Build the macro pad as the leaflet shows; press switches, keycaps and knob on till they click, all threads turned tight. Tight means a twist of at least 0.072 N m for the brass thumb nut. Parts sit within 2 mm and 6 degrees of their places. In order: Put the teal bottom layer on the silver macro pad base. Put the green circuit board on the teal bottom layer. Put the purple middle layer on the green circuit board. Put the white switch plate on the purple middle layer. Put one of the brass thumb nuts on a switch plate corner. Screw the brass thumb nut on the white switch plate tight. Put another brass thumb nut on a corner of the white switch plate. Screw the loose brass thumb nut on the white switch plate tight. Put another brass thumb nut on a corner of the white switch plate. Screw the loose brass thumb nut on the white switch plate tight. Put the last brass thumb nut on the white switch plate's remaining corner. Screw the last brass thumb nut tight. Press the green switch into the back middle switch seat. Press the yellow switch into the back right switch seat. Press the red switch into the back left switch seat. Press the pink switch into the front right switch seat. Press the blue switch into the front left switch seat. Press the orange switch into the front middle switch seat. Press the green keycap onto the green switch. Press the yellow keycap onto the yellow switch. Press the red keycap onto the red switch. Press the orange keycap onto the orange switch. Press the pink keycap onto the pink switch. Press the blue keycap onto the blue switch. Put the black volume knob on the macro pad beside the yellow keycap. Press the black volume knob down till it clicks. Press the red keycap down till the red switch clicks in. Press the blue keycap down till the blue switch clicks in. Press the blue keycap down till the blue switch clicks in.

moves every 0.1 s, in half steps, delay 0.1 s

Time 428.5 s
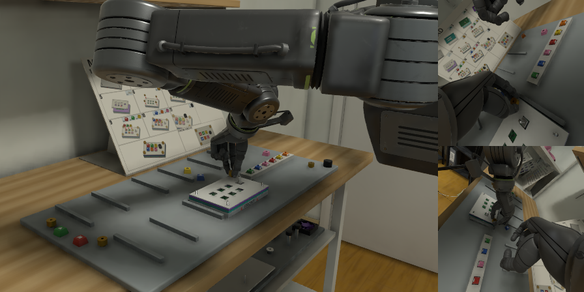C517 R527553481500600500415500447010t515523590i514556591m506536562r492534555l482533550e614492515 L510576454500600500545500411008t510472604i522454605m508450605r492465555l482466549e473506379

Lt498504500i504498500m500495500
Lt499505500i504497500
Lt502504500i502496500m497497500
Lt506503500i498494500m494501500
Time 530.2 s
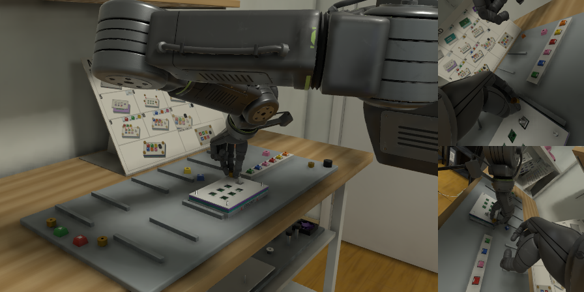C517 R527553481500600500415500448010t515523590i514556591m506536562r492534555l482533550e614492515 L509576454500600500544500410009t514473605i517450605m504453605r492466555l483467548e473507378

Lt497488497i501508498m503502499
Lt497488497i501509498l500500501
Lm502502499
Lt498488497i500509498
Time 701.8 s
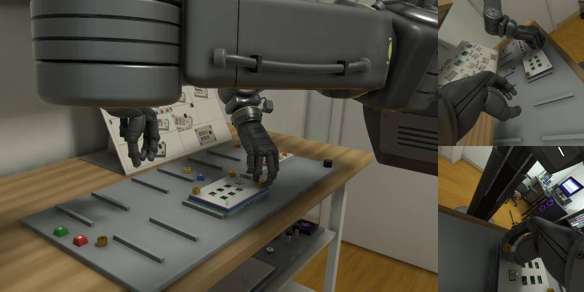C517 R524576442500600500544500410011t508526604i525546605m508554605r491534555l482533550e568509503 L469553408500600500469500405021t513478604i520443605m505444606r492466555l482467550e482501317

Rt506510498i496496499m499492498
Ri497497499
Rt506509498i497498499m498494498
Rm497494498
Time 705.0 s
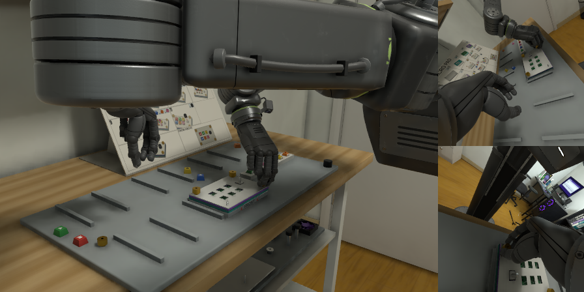C517 R524576442500600500544500410011t517526605i517552605m501547605r491534555l482533550e568509503 L469553408500600500469500405021t513478604i520443605m505444606r492466555l482467550e482501317

Rt496497500i505499500m502506500
Rt491498500i507495500m506506500
Rt490500500i506494500m508505500
Rt493503500i503494500m506502500
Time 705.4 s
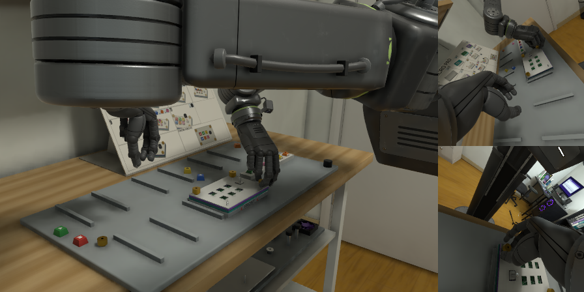C517 R524576443500600500544500410017t512523605i524552605m504554605r491534555l482533550e569509503 L469553408500600500469500405021t513478604i520443605m505444606r492466555l482467550e482501317

Rt499507499i499494499m503497499
Rt503512498i495493498m501492498
Rt504513497i495493498m500491498
Rt506510498i496497499m499493498
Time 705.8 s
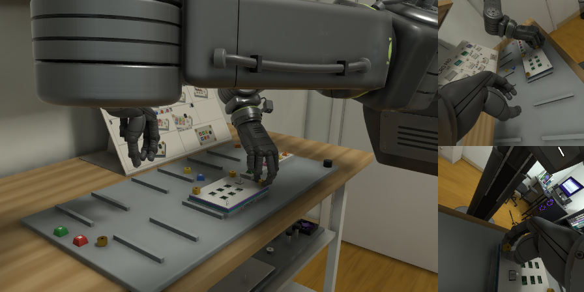C517 R524576443500600500544500410007t508528604i523545604m509551604r491534555l482533550e568509503 L469553408500600500469500405021t513478604i520443605m505444606r492466555l482467550e482501317

hold
Rm498494498
Rt506510497i497497498m497493498
Ri496497498
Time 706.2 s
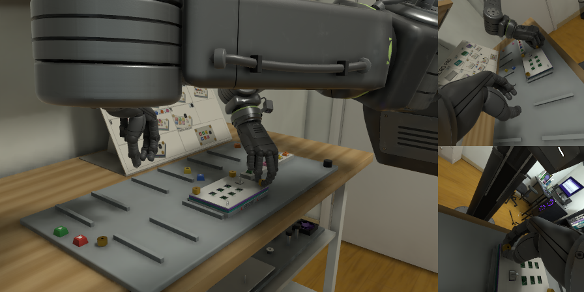C517 R524576442500600500544500410007t510528605i522546605m508550605r491534555l482533550e568509503 L469553408500600500469500405021t513478604i520443605m505444606r492466555l482467550e482501317

Rt506511497i496497499m497493499
Ri496497498m497493498
Ri497496498m498493498
Rm499493498
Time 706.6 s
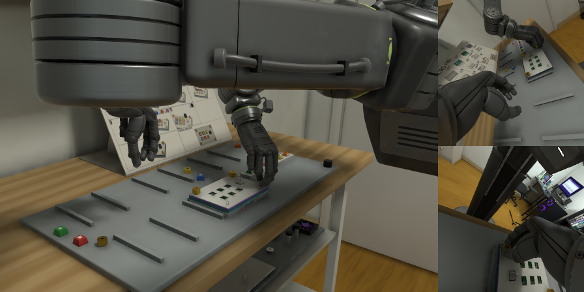C517 R524576442500600500544500410008t515528605i518549605m504548605r491534555l482533550e568509503 L469553408500600500469500405021t513478604i520443605m505444606r492466555l482467550e482501317

Rt502498500i500502500m497500500
Rt503496500i502505500m496502500
Rt502495500m496504500
Rt498496500i505501500m500505500
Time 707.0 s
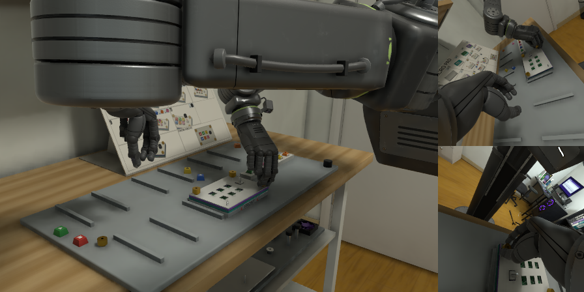C517 R524576443500600500544500410012t518526605i518553605m501548605r491534555l482533550e568509503 L469553408500600500469500405021t513478604i520443605m505444606r492466555l482467550e482501317

Rt493497500i507497500m504506500
Rt490499500i507494500m507506500
Rt491502500i504494500m507503500
Rt496506499i500494499m505499499
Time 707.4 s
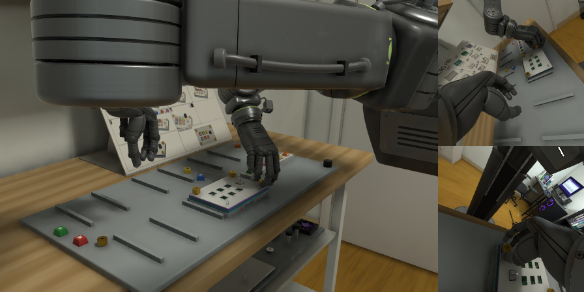C517 R524576442500600500544500410017t510522605i525550605m505555605r491534555l482533550e568509503 L469553408500600500469500405021t513478604i520443605m505444606r492466555l482467550e482501317

Rt501511498i496493499m502493499
Rt504513497i495493498m500491498
Rt506510498i496496499m499492498
hold
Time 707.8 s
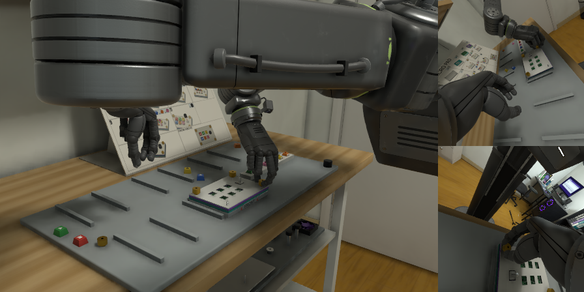C517 R524576443500600500544500410006t508529604i523545605m509551605r491534555l482533550e568509503 L469553408500600500469500405021t513478604i520443605m505444606r492466555l482467550e482501317

Ri497498499m498494498
Rt506510497m497494498
Ri496498498m497493498
Rt506511497m497493498
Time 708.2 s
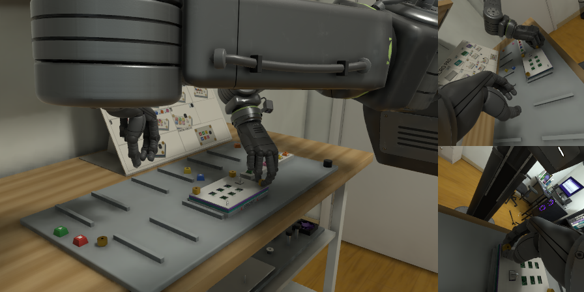C517 R524576442500600500544500410008t511528605i521547605m508550605r491534555l482533550e568509503 L469553408500600500469500405021t513478604i520443605m505444606r492466555l482467550e482501317

Ri496497498m497493498
Rm497492498
Ri497496498
Rt502500500i499502500m498499500
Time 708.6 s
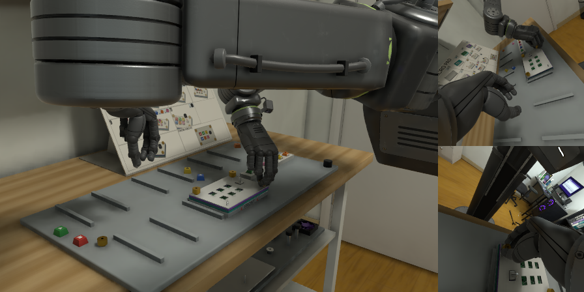C517 R524576442500600500544500410007t515528605i518550605m504547605r491534555l482533550e568509503 L469553408500600500469500405021t513478604i520443605m505444606r492466555l482467550e482501317

Rt503496500i501504500m496502500
Rt503495500i502505500m497503500
Rt500496499i504502500m498504500
Rt494497500i506499500m503506500
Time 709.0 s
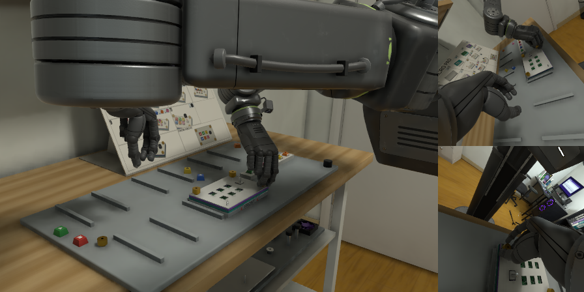C517 R524576442500600500544500410014t518525605i518554605m500548605r491534555l482533550e568509503 L469553408500600500469500405021t513478604i520443605m505444606r492466555l482467550e482501317

Rt490499500i507495500m506506500
Rt490500500i505494500m508505500
Rt495504500i502494500m506501500
Rt500509499i498493499m503496499
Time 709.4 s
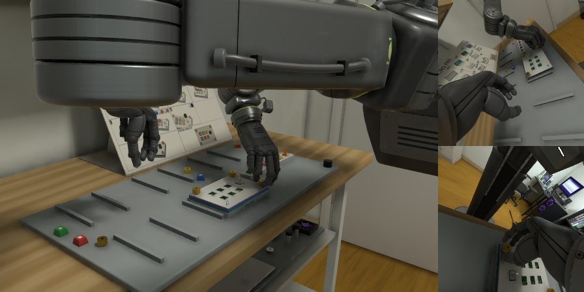C517 R524576442500600500544500410017t508523605i526549605m507555605r491534555l482533550e568509503 L469553408500600500469500405021t513478604i520443605m505444606r492466555l482467550e482501317

Rt503513498i495493499m501492499
Rt506511498m499491498
hold
Ri497497499
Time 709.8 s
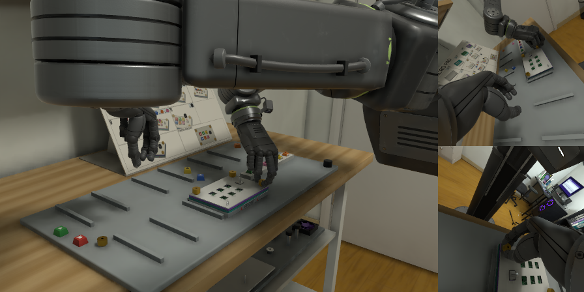C517 R524576443500600500544500410007t509528605i523545605m509551605r491534555l482533550e568509503 L469553408500600500469500405021t513478604i520443605m505444606r492466555l482467550e482501317

Rt505510497m498494498
Rt505510497i496498498m497493498
Rt506510497m497493498
Rt506511497i496497498m497493498
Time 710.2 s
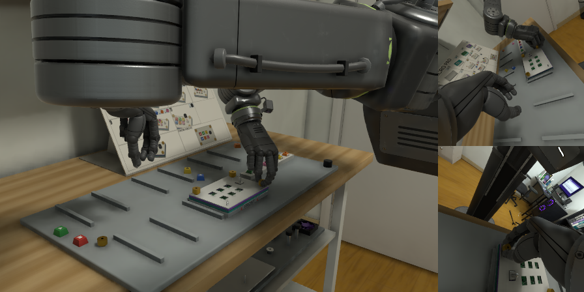C517 R525576442500600500544500410008t511528605i521547606m507550605r491534555l482533550e568509503 L469553408500600500469500405021t513478604i520443605m505444606r492466555l482467550e482501317

Ri497497498m497493498
Ri497496498m498493498
Rt502500500i498501500m498498500
Rt502498500i500503500m497501501
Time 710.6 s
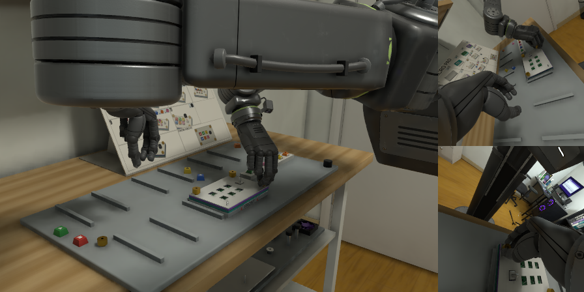C517 R524576442500600500544500410008t516528605i517550605m504547605r491534555l482533550e568509503 L469553408500600500469500405021t513478604i520443605m505444606r492466555l482467550e482501317

Rt503496500i502505500m496503501
Rt501496500i503503500m497503500
Rt497496500i505500500m501505500
Rt492498500i507496500m505506500
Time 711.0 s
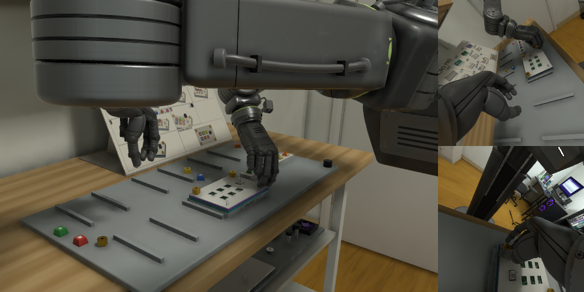C517 R524576443500600500544500410015t518524605i519554605m500549606r491534555l482533550e568509503 L469553408500600500469500405021t513478604i520443605m505444606r492466555l482467550e482501317

Rt490500500i506494500m508506500
Rt492502499i503494499m507503499
Rt497506499i499494499m504498499
Rt502511498i496493499m501493499
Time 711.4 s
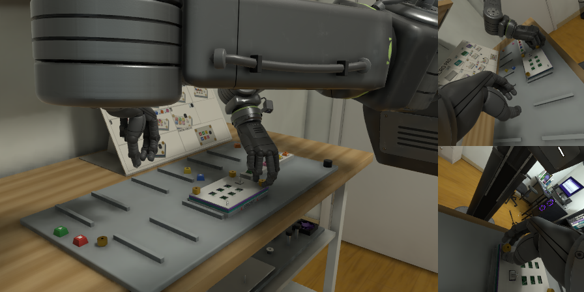C517 R524576442500600500544500410015t507524605i526548605m508555605r491534555l482533550e568509503 L469553408500600500469500405021t513478604i520443605m505444606r492466555l482467550e482501317

Rt504513498i495493499m500491499
Rt506510498i496496499m499492498
Ri497497499
Rt506509497i497498498m498494497
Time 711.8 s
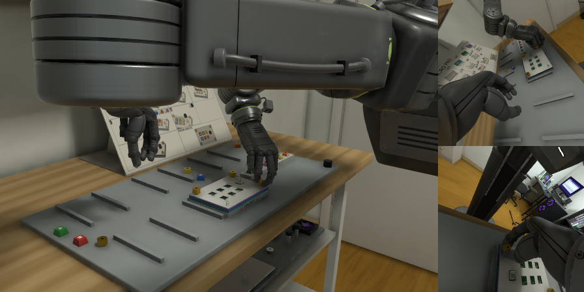C517 R524576442500600500544500410007t509528605i522545605m509550605r491534555l482533550e568509503 L469553408500600500469500405021t513478604i520443605m505444606r492466555l482467550e482501317

Rt506510497m497493498
Rt506510497i497497498m497493498
Ri496497498m497493498
Rt505511497m497493498
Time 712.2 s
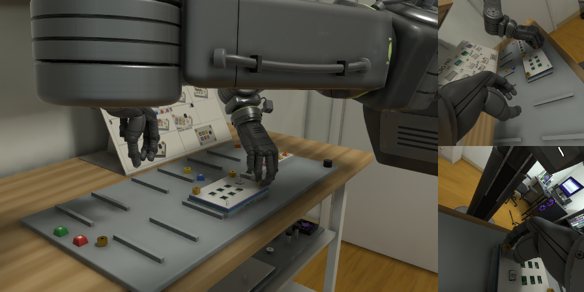C517 R524576442500600500544500410008t512528605i521548605m507549606r491534555l482533550e568509503 L469553408500600500469500405021t513478604i520443605m505444606r492466555l482467550e482501317

Ri496496498m497492498
hold
Rt503499500i499502500m498500500
Rt503496500i502505500m496503500
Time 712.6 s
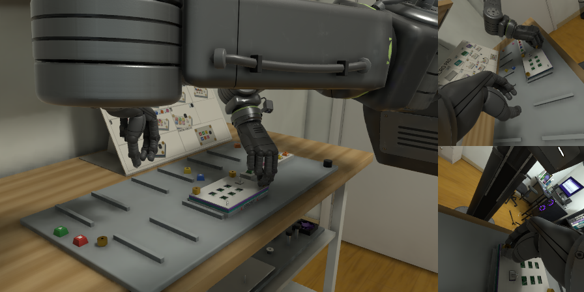C517 R524576442500600500544500410007t516528605i516550605m503546606r491534555l482533550e568509503 L469553408500600500469500405021t513478604i520443605m505444606r492466555l482467550e482501317

Rt502495500
Rt499496500i504502500m499505500
Rt494497500i506498500m504506500
Rt490499500i507494500m507506500
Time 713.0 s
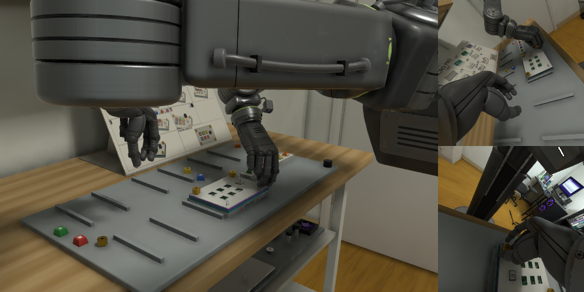C517 R524576442500600500544500410016t517523605i520554605m500550605r491534555l482533550e568509503 L469553408500600500469500405021t513478604i520443605m505444606r492466555l482467550e482501317

Rt490500500i505494500m507504500
Rt495505499i502494499m505500499
Rt501510499i497493499m502495499
Rt504514497i495493498m500491498
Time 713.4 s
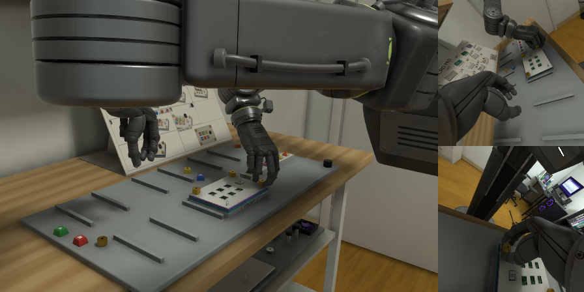C517 R524576442500600500544500410013t507525605i526547605m508554605r491534555l482533550e568509503 L469553408500600500469500405021t513478604i520443605m505444606r492466555l482467550e482501317

Rt506511498i495495499m499491498
Ri497497499
Rt506509498i497497499
Ri497498498m498494498
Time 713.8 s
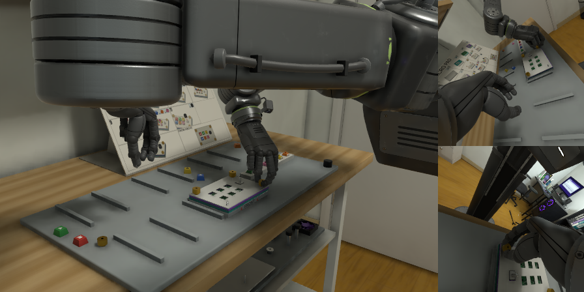C517 R524576442500600500544500410007t509528605i522545605m508550605r491534555l482533550e568509503 L469553408500600500469500405021t513478604i520443605m505444606r492466555l482467550e482501317

Rt506510497i497498498m497493498
Ri496497498m497493498
Rt506511496i496497498m497493498
Rm498493498
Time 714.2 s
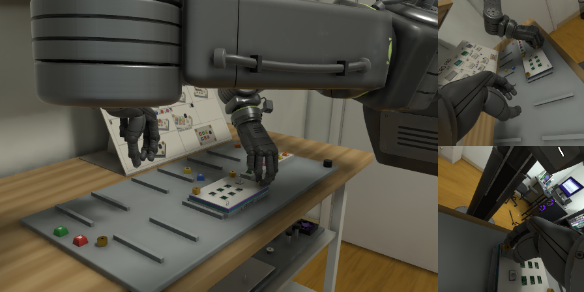C517 R524576442500600500544500410008t513528605i520548605m506549605r491534555l482533550e568509503 L469553408500600500469500405021t513478604i520443605m505444606r492466555l482467550e482501317

Ri497496498m498493498
Rt502500500i499501500m498499500
Rt503497500i500504500m496501500
Rt503495500i502505500m497503500
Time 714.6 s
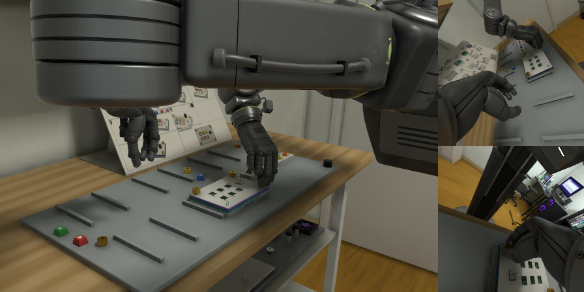C517 R524576443500600500544500410009t516527605i517551605m503547605r491534555l482533550e568509503 L469553408500600500469500405021t513478604i520443605m505444606r492466555l482467550e482501317

Rt500496500i503503500m498504500
Rt495497500i506499500m502505500
Rt491499500i507495500m506506500
Rt490500500i506494500m508505500
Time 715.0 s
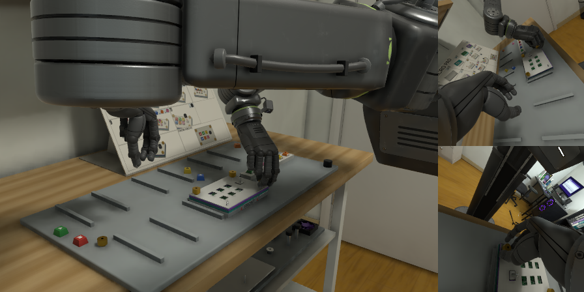C517 R524576442500600500544500410017t515523605i522554605m501551605r491534555l482533550e568509503 L469553408500600500469500405021t513478604i520443605m505444606r492466555l482467550e482501317

Rt494502500i503494500m506502500
Rt499507499i499494499m503497499
Rt503512498i495493499m501492499
Rt504513497i494493498m500491498
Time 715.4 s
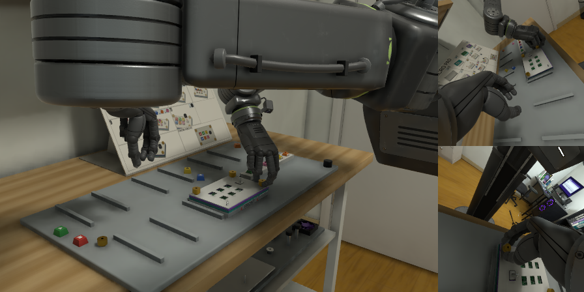C517 R524576442500600500544500410010t508527604i525546605m508553605r491534555l482533550e568509503 L469553408500600500469500405021t513478604i520443605m505444606r492466555l482467550e482501317

Rt505510498i496497499m499493498
hold
Rt506509498i498498499m497494498
Rt506510497i497498498m497493498
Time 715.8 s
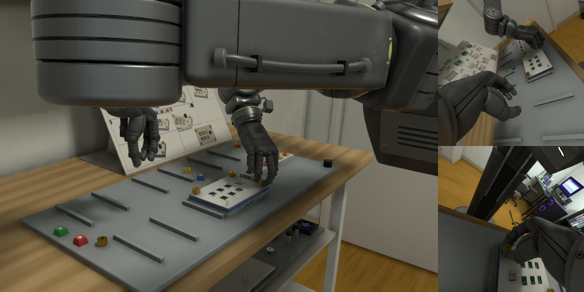C517 R525576443500600500544500410007t509528605i522546605m509550605r491534555l482533550e569509503 L469553408500600500469500405021t513478604i520443605m505444606r492466555l482467550e482501317

Rt506510497m497493498
Rt506510497i496497498m497493498
Rt506511497i496497499m497492498
hold
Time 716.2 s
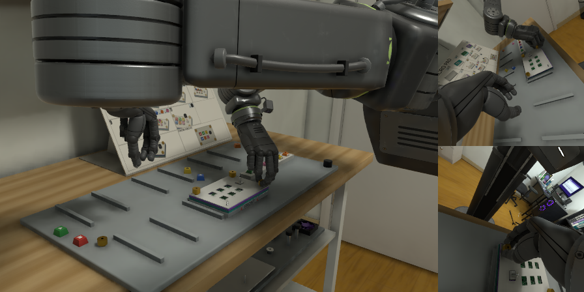C517 R525576443500600500545500410008t512528605i519548605m505549605r491534555l482533550e568509503 L469553408500600500469500405021t513478604i520443605m505444606r492466555l482467550e482501317

Rm499493498
Rt504499500i500503500m497500500
Rt505496500i501505500m496502500
Rt503495500i502505500m496503500
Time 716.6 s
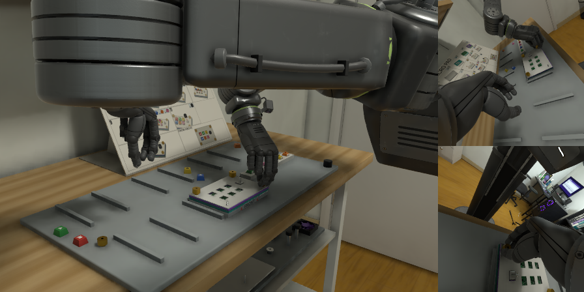C517 R525576443500600500544500410009t515527605i517551605m502547605r491534555l482533550e569509503 L469553408500600500469500405021t513478604i520443605m505444606r492466555l482467550e482501317

Rt498496500i504501500m500505500
Rt493497500i507497500m504506500
Rt490499500i507494500m508506500
Rt492502500i504494500m507503500
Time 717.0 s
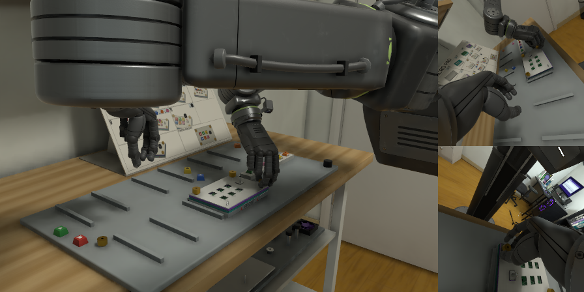C517 R524576442500600500544500410017t513523605i523552605m502553605r491534555l482533550e568509503 L469553408500600500469500405021t513478604i520443605m505444606r492466555l482467550e482501317

Rt496506499i500494499m505499499
Rt501511499i496493499m502494499
Rt504513497i495493498m500491498
Rt506510498i496496499m499492498
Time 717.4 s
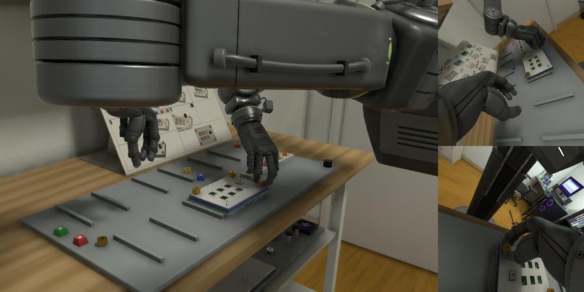C517 R524576443500600500544500410008t508528605i524545605m509552605r491534555l482533550e568509503 L469553408500600500469500405021t513478604i520443605m505444606r492466555l482467550e482501317

hold
Rt506509498i497497499m498493498
Rt506510497i497497498m497493498
Rt507510497i496497498
Ri496497498m496493498
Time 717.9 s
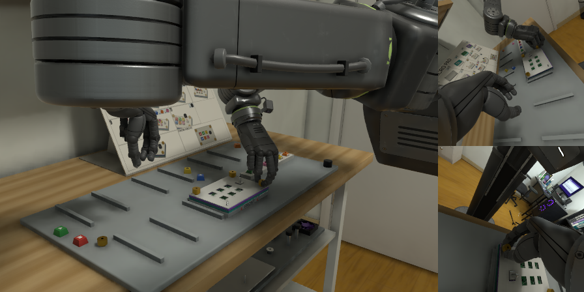C517 R525576442500600500544500410008t509528605i521547605m508550605r491534555l482533550e568509503 L469553408500600500469500405021t513478604i520443605m505444606r492466555l482467550e482501317

Rt507511497m497493498
Ri497496498m497492498
hold
Rt504509498m499495499
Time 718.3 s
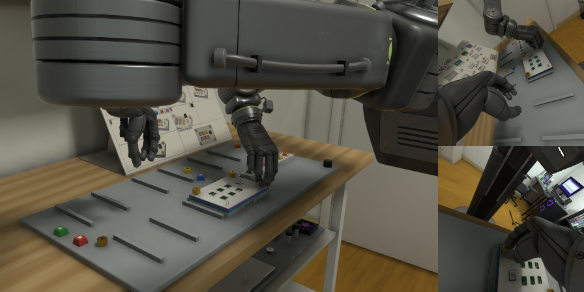C517 R525576442500600500545500410008t512528605i518550605m504548606r491534555l482533550e568509503 L469553408500600500469500405021t513478604i520443605m505444606r492466555l482467550e482501317

Rt505503499i500500499m498498499
Rt506497500i501504500m496502500
Rt506496500i501505500
Rt504497500i502503500m498503500
